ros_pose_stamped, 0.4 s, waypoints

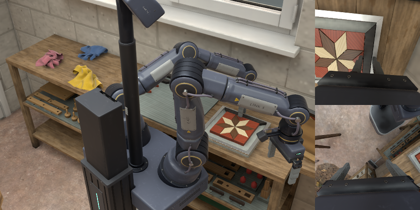R 180 -473 301, -1 0 -100, 44 90 0, 110. L 600 -39 47, 0 0 -100, 98 21 0, 29. Base. Camera -657 -836 1174, 53 60 -60, 73 -68 -3
right_pose: {position: {x: 0.1799, y: -0.4726, z: 0.3010}, orientation: {x: -0.226, y: -0.974, z: -0.001, w: 0.004}}
right_gripper: {position: 0.1100}
left_pose: {position: {x: 0.6000, y: -0.0392, z: 0.0472}, orientation: {x: -0.630, y: -0.777, z: 0.000, w: 0.002}}
left_gripper: {position: 0.0287}
base: {forward: 0.0000, left: 0.0000, turn_left: 0.000}

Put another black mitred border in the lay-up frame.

right_pose: {position: {x: 0.1799, y: -0.4728, z: 0.3009}, orientation: {x: -0.226, y: -0.974, z: -0.001, w: 0.003}}
left_pose: {position: {x: 0.5966, y: -0.0028, z: 0.0707}, orientation: {x: -0.630, y: -0.777, z: 0.000, w: 0.002}}
left_gripper: {position: 0.0367}
base: {forward: 0.0000, left: -0.0001, turn_left: 0.000}
